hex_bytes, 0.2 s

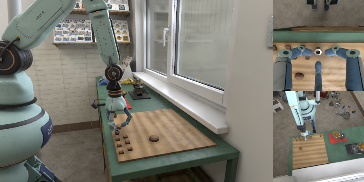R -95 359 722, 0 100 0, 26 0 96, 37, tips 0 -26 133, 23 13 132, -23 13 133. Base. Camera 403, 0 26 97, 100 2 0

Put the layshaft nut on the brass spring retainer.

7F180089C80080182CBD5800800800800800800800800800800800800
